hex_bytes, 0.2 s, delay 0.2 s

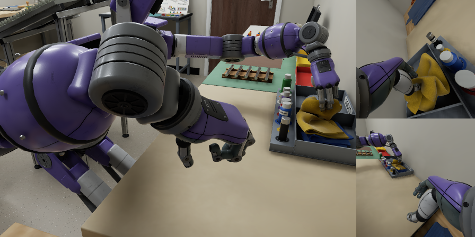R 49 251 376, -1 94 35, 96 -9 26, 51, tips 15 14 124, 24 80 125, 6 80 125, -10 41 66. L 450 362 819, 30 95 -1, 15 -4 99, 0, tips 16 -41 123, 23 -59 124, 5 -54 125, -10 -43 56. Base. Camera 455, 0 45 89, 100 0 0

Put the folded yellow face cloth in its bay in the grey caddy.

80080080080080080078180080080080080080080080080080080080083077780677D8147FFFE88017EF7F6800800800800800800800800800800800800
